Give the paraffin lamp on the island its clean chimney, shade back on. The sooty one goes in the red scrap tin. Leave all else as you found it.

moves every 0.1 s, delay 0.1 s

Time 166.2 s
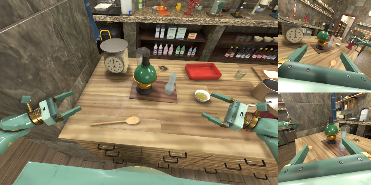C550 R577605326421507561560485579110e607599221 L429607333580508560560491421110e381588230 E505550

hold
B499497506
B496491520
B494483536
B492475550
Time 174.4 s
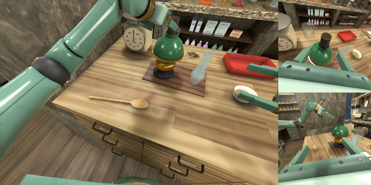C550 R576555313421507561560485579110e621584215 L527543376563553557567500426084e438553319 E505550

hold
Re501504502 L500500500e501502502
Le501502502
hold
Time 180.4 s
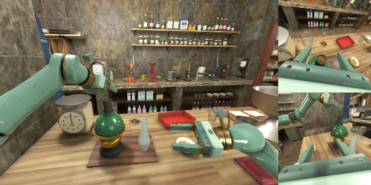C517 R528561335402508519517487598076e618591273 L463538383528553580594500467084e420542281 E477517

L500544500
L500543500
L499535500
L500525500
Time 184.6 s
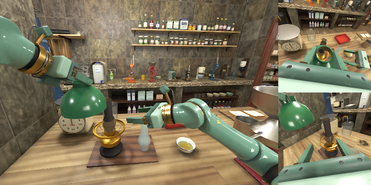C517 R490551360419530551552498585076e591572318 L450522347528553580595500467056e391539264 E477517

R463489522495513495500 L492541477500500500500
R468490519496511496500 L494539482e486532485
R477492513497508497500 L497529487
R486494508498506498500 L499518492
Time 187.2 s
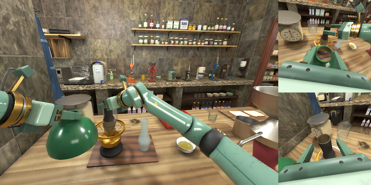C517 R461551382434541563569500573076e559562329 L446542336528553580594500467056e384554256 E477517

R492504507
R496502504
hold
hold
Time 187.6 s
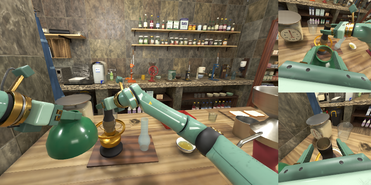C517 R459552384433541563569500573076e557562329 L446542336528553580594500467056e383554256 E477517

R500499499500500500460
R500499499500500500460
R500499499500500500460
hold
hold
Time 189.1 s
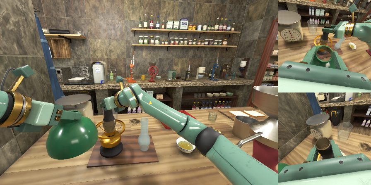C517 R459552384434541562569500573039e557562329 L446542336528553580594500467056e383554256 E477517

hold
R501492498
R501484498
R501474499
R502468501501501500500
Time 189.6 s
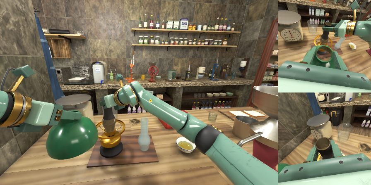C517 R459548384434541562569500573039e556558330 L446542336528553580594500467056e383554256 E477517

R513464509501503500500
R526466518500505500500
R537477526500507500500
R543489530500509500500
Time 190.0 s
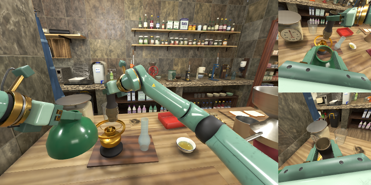C517 R467533390437541566572500569039e559550331 L446542336528553580594500467056e384554256 E477517

R546497531500510500500
R546501531500509500500
R546506530501509500500
R546510529501509500500
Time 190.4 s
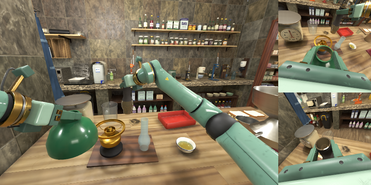C517 R487533404447541574581500558039e569550329 L446542336528553580594500467056e383554256 E477517

R546514527500509500500
R546515527500509500500
R546515527500510500500
R546516526500509500500
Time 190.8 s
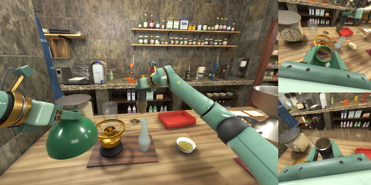C517 R508539416458541581588500547039e577553327 L446542336528553580594500467056e383554256 E477517

R545516526500509500500
R546517526500509500500
R545518526501509500500
R545519525501510500500
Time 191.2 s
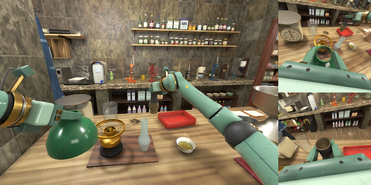C517 R528547428469541586594500534039e581556326 L446542336528553580594500467056e383554256 E477517

R544520525500510500500
R544521524500510500500
R540520522500510500500
R536518520500509500500
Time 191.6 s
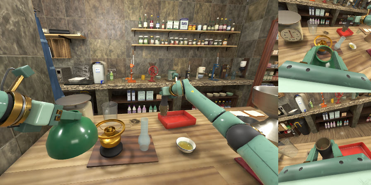C517 R548557439482541590598500520039e581558326 L446542336528553580594500467056e383554256 E477517

R526514514501506500500
R516508508501504500500
R507503503
hold
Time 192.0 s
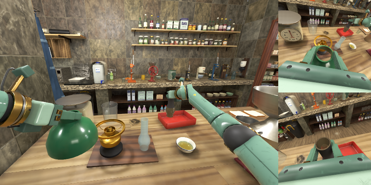C517 R558563445489540591599500512039e579558326 L446542336528553580594500467056e383554256 E477517

R500499499
hold
hold
R500506499
R500515499
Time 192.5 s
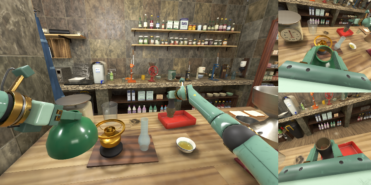C517 R558564445489540591599500512039e579559326 L446542336528553580594500467056e383554256 E477517

R500525499
R500530499499500500500
R500527499
R500520499
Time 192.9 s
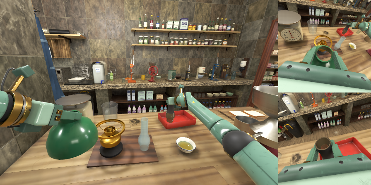C517 R558576445489541591599500512039e579564325 L446542336528553580594500467056e383554256 E477517

R500514499
R500509499500500500537
R500504499
hold
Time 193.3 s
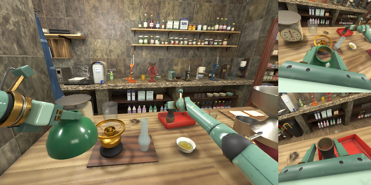C517 R558581445489541591599500512076e579566325 L446542336528553580594500467056e383554256 E477517

hold
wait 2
R501492496
R501483492
R502472487
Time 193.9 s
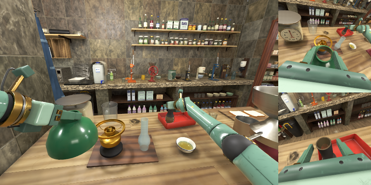C517 R558579444490541591599500511076e581566324 L446542336528553580594500467056e383554256 E477517

R502463483
R500458478
R497459473499498500500
R487473464497493499500
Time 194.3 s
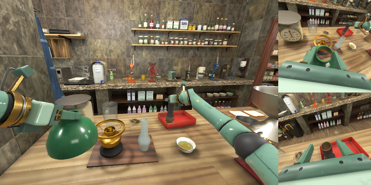C517 R558563436489541591599500512076e591561321 L446542336528553580594500467056e383554256 E477517

R478489456496489499500
R473499453495487499500
R472503452495486499500
R471505452495485499500
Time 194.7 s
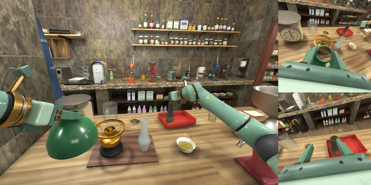C517 R548558417476546585596499527076e602560314 L446542336528553580594500467056e383554256 E477517

R471505452496485499500
R471506452496485500500
R471508452496484500500
R470510453496484500500
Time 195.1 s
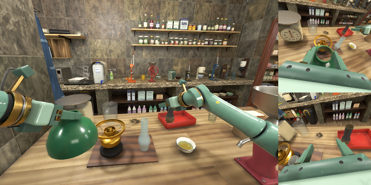C517 R536561396459551576588500547076e609560309 L446542336528553580594500467056e383554256 E477517

R469511455497484500500
R469512460498485499500
R471512466499486498500
R478509475500489499500
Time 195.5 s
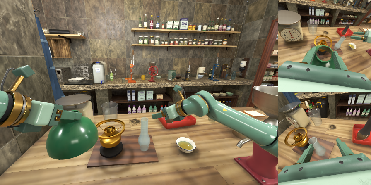C517 R522566378444554563575501566076e610561307 L446542336528553580594500467056e383554257 E477517

R486506484500493500500
R493503492500496500500
hold
hold
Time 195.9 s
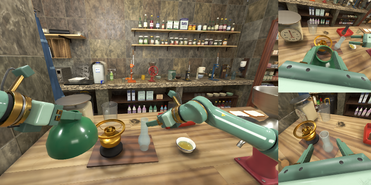C517 R517569373439554558569500572076e610562307 L446542336528553580594500467056e383554256 E477517

hold
hold
R495503504
R490509510
R483515516
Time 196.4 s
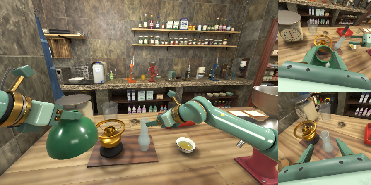C517 R515570374439554558569500573076e607564309 L446542336528553580594500467056e383554257 E477517

R479519519
R480517519
R485514515
R489509510
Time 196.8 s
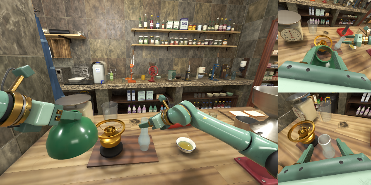C517 R507578382439555557569500573076e599569314 L446542336528553580594500467056e383554256 E477517

R492507507
R496504504
hold
hold
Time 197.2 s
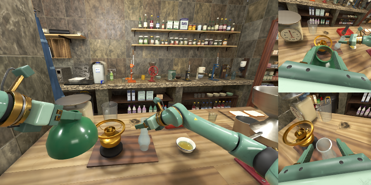C517 R504580385439554558569500573076e596571315 L446542336528553580594500467056e383554256 E477517

R501499499500500500460
R500499499500500500460
R500499500500500500473
hold
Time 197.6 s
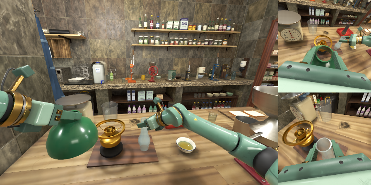C517 R504580385439554558569500573038e596571315 L446542336528553580594500467056e383554256 E477517

hold
R500499499500500500491
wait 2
R501491499
R500483499
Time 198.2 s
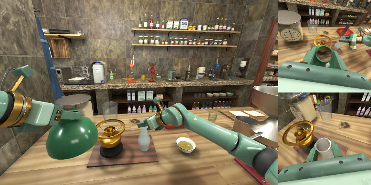C517 R504579385439555558569500573039e596570316 L446542336528553580594500467056e383554256 E477517

R499474499
R497465499500500499500
R495457500
R494452499499500499500
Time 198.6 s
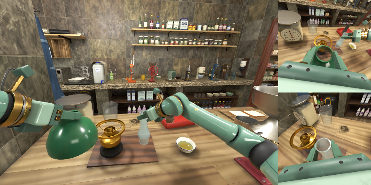C517 R503565385440555557569500573039e593563319 L446542336528553580594500467056e383554256 E477517

R491450499499500499500
R487452499499500499500
R478457499499500499500
R469463500
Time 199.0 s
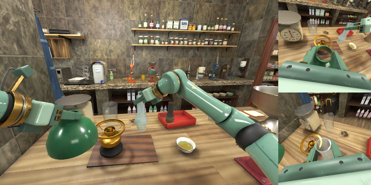C517 R496544385440558556568500573039e583552326 L446542336528553580594500467056e383554256 E477517

R460475500500501499500
R454485499499501498500
R451493500
R451499500500500500500
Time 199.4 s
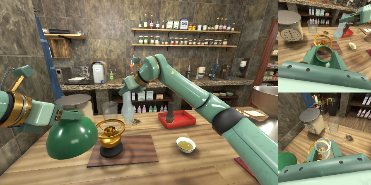C517 R477537386442560555569500572039e564543330 L446542336528553580594500467056e383554256 E477517

R454503500500500500500
R459507500500500499500
R470513499
R482518499500500500500
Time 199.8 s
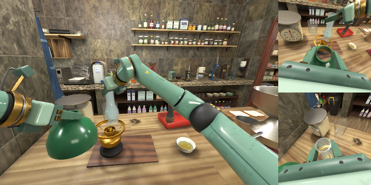C517 R459540386443561555569499572039e549542330 L446542336528553580594500467056e384554256 E477517

R493519499
R499515500
R500508499
R500502499
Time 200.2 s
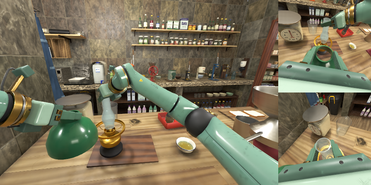C517 R457547386443561554569500573039e548546330 L446542336528553580594500467056e383554256 E477517

hold
hold
hold
R500503498
R500506497
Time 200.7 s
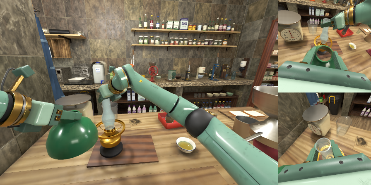C517 R457548386443561554569500573039e548546330 L446542336528553580594500467056e383554256 E477517

R500506498
R500504499
R499503500
R499502500
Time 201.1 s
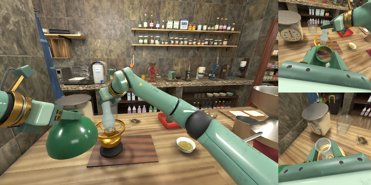C517 R457550386443561554569500572039e548548330 L446542336528553580594500467056e383554256 E477517

R502502498502500502500
R505503496503500504500
R504501496
R502500498501500501500
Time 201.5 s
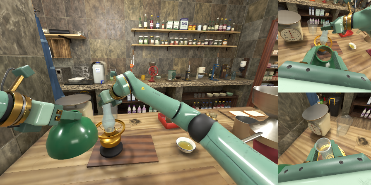C517 R458552385441558556569500573039e551551330 L446542336528553580594500467056e383554256 E477517

hold
hold
hold
R502500498501500502500
R504502496502500503500
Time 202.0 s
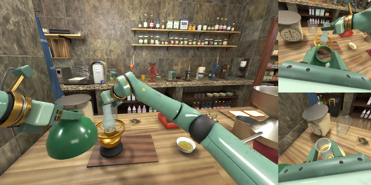C517 R458552385441557557569500572039e552552330 L446542336528553580594500467056e383554256 E477517

R505503495502500503500
R504503495502500503537
hold
hold
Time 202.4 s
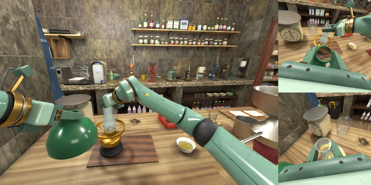C517 R460553383438553559569500572059e555555330 L446542336528553580594500467056e383554256 E477517

hold
hold
R501499499
hold
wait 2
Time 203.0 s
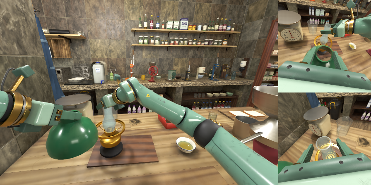C517 R460553383438553558569501572076e556555330 L446542336528553580594500467056e383554256 E477517

hold
hold
R500500500
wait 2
R501500499
hold
R501498499
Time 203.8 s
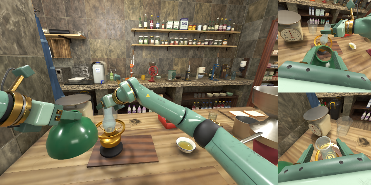C517 R460553384438553558569501572076e556555330 L446542336528553580594500467056e383554256 E477517

R505495495
R511490489 L500499499
R520483481
R527479475500500500534 L500497499
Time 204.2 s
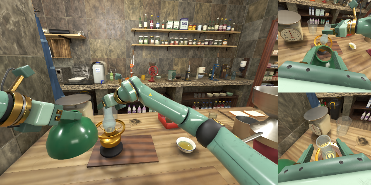C517 R463550380438553559569501572076e561554330 L446542336528553580594500467056e383554256 E477517

R532479470 L502492502
R535480467 L503484505
R538482466 L504474509
R538484466 L505465513
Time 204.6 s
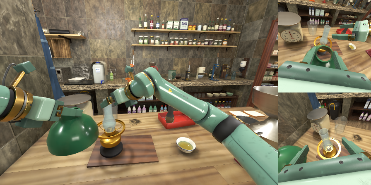C517 R477541367438552559569500572110e576549328 L447537338528553580594500467056e386549259 E477517

R535486468 L508460519
R531488471 L510459525
R523491478 L512467532500500500500
R514494486 L514477539
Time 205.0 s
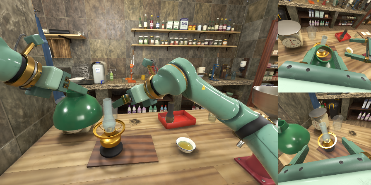C517 R492536354438552559569500572110e587546324 L450521348528553580594500467056e396535268 E477517

R506497494 L516488545501500500500
R502499498 L517496547
L516503546
L516509543
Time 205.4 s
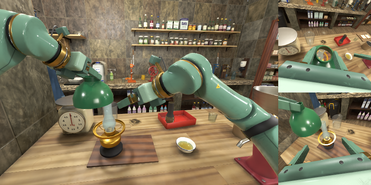C517 R494535351438552559569500572110e589545323 L458517368529554579594500466056e413530277 E477517

L513523535
L509536526
L504541515
L500538505
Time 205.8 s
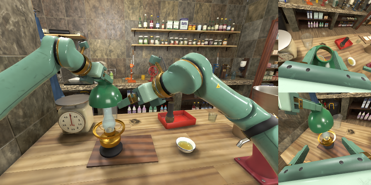C517 R494535351438553558569501572110e588545323 L463528382528553580594500467056e422536281 E477517

L500529499
L500518499e497517500
L501508499
L501503499
